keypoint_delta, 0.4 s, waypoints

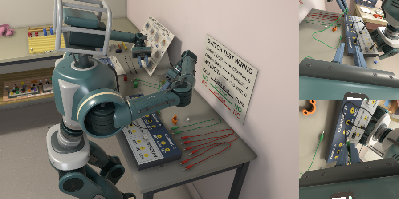R 83 760 1169, -57 78 -23, -39 -52 -76, 10. L -11 754 1437, 17 36 -92, -98 0 -18, 27. Base. Camera 1750, 2 57 82, 100 -3 0

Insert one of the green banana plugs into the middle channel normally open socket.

R462529496475474475510498483 L500499500500501500500500500 B500500500
